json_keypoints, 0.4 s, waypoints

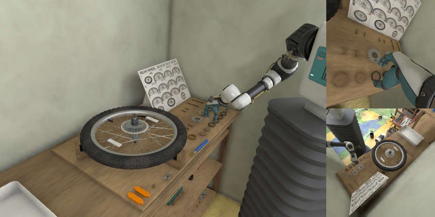R 201 -483 849, 0 -1 -100, 26 -96 1, 50, tips 15 14 124, 24 79 126, 6 80 125, -10 40 66, -21 39 59. Base. Camera 686 601 1477, -17 -88 -45, -99 17 4
{"arm": {"points": [201.5, -481.2, 969.3, 191.9, -448.8, 848.9, 210.3, -516.3, 849.6], "thumb": [14.9, 14.4, 124.5], "index": [23.7, 79.1, 125.6], "middle": [6.4, 79.6, 125.1], "ring": [-10.0, 40.2, 66.1], "little": [-21.1, 38.9, 59.3]}, "base": [0.0, 0.0, 0.000]}

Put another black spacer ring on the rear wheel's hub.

{"arm": {"points": [186.2, -484.9, 960.6, 177.0, -451.6, 840.3, 195.6, -520.5, 840.9], "thumb": [15.3, 13.5, 124.4], "index": [23.6, 79.9, 125.6], "middle": [6.4, 80.1, 125.2], "ring": [-10.1, 40.2, 65.9], "little": [-21.5, 38.9, 59.5]}}
